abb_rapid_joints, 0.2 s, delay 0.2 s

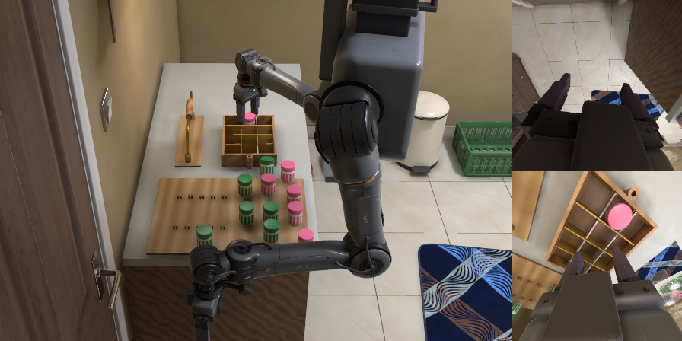R joints 14 11 38 75 3 -93 -11, 419 -563 976, 0 -1 -100, -52 -85 0, 56. L joints -17 -5 17 113 7 -95 -24, 310 344 972, 0 0 -100, 0 -100 0, 94. Torso joints 670. Base. Camera -6 1328 2253, 16 -77 -62, -98 -21 1
T_ROB_R: MoveAbsJ [13.5,11.1,37.7,75.4,3.3,-92.6,-10.7], vmax, fine, tool0;
T_ROB_R: g_MoveTo 56.2;
T_ROB_L: MoveAbsJ [-17.4,-4.7,16.7,112.9,6.9,-95.0,-24.2], vmax, fine, tool0;
T_ROB_L: g_MoveTo 94.0;
Set_torso [669.7];
Set_base [0.0,0.0,0.0];

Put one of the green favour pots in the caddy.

T_ROB_R: MoveAbsJ [3.8,2.8,29.4,91.5,6.7,-96.3,-4.5], vmax, fine, tool0;
T_ROB_L: MoveAbsJ [-17.4,-4.7,16.7,113.0,6.9,-95.0,-24.2], vmax, fine, tool0;
